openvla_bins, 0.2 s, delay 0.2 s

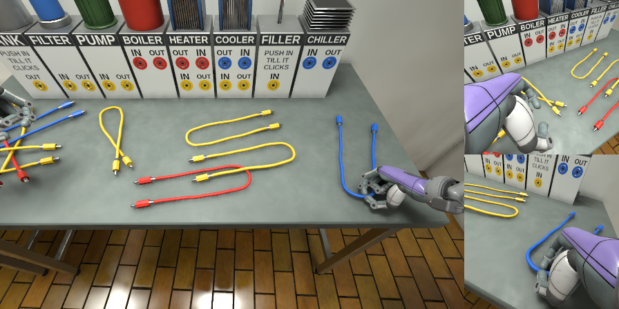R 323 105 541, -37 60 71, -9 -79 61, 0, tips 17 37 107, 19 53 109, 6 45 62, -10 43 56. L -398 -36 413, 42 74 53, -18 64 -75, 15, tips 17 -26 106, 17 -68 108, 6 -43 75, -10 -40 66. Base. Head 0 52. Camera 501, 0 -61 -79

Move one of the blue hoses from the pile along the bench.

128 128 128 128 128 128 34 127 110 135 125 148 135 128 128 131 128 126 132 128 128 128 128 128 128 40 128 128 128 128 128 128 128 128 128 128 128 128 128 128 128 128 128
